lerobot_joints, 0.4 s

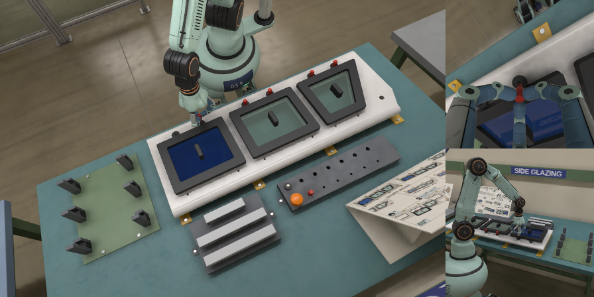R joints 44 6 125 10 42 -79, 253 -250 98, 0 0 -100, 88 48 0, 11, tips 0 -14 132, 12 6 132, -11 6 132. Torso joints 232. Base. Camera 809 -328 866, -46 11 -88, 43 90 -11
{"j1.pos": 43.5, "j2.pos": 6.4, "j3.pos": 125.2, "j4.pos": 10.1, "j5.pos": 41.8, "j6.pos": -79.1, "grip.pos": 7, "thumb_x.pos": 0.0, "thumb_y.pos": -13.7, "thumb_z.pos": 131.5, "index_x.pos": 11.8, "index_y.pos": 6.4, "index_z.pos": 132.0, "middle_x.pos": -11.1, "middle_y.pos": 6.0, "middle_z.pos": 131.8, "t1.pos": 232.2, "forward.pos": 0.0, "left.pos": 0.0, "turn_left.pos": 0.0}

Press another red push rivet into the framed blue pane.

{"j1.pos": 43.3, "j2.pos": 7.6, "j3.pos": 125.5, "j4.pos": 10.3, "j5.pos": 40.4, "j6.pos": -79.3, "grip.pos": 0, "thumb_x.pos": 0.0, "thumb_y.pos": -1.7, "thumb_z.pos": 122.5, "index_x.pos": -6.2, "index_y.pos": -3.6, "index_z.pos": 117.0, "middle_x.pos": 5.9, "middle_y.pos": -3.9, "middle_z.pos": 117.8, "t1.pos": 232.2, "forward.pos": 0.0, "left.pos": 0.0, "turn_left.pos": 0.0}
